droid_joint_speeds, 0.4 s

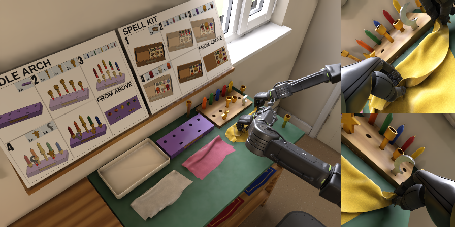R joints 98 32 -122 88 58 -47 77, 627 -148 30, 0 0 -100, 100 0 0, 0, tips 12 38 104, 18 43 106, 3 41 107, -11 38 102, -24 40 92. L joints 95 14 -118 88 54 -58 93, 584 8 13, -1 0 -100, -100 0 1, 7, tips 13 -31 104, 18 -50 105, 3 -51 105, -11 -47 103, -23 -49 92. Torso joints 651. Base. Camera 120 905 1091, 53 -45 -72, -65 -76 0

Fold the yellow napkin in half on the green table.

[0.00, 0.00, 0.00, 0.00, 0.00, 0.00, 0.00, 1.00, 0.000, 0.000, 0.000, 0.000, 0.000, 0.000, 0.000, 0.000, 0.000, 0.000, 0.000, 0.000, 0.000, 0.000, 0.000, 0.00, -0.01, 0.00, -0.01, 0.01, 0.00, -0.01, 1.00, 0.005, -0.046, -0.017, -0.002, 0.025, -0.008, 0.000, 0.014, -0.005, 0.000, 0.002, 0.000, 0.000, 0.002, 0.000, 0.000, 0.000, 0.000, 0.000]
